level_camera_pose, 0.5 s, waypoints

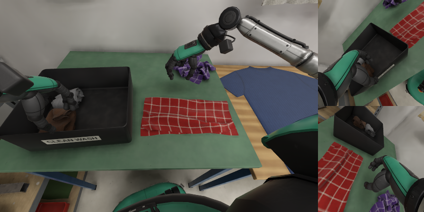R 94 314 397, 0 100 1, -99 0 13, 46, tips 15 16 124, 24 78 126, 7 78 125, -10 40 66, -21 39 60. L -233 270 172, -2 99 -13, -7 -13 -99, 55, tips 15 -13 125, 24 -83 126, 6 -83 125, -10 -40 66, -21 -39 60. Base. Head -20 46. Camera 1302, 3 79 62, 100 -4 0
R523578349500600501401500513046t500500500i500500500m500500500r500500500l500500500 L442568293498599487493487401055t500500500i500500500m500500500r500500500l500500500 B500500500 E500500

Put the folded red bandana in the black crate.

R525581346500600500401500511047 L467567294496600492462491408041t501492499i500509499m500509499r500500499l500499499
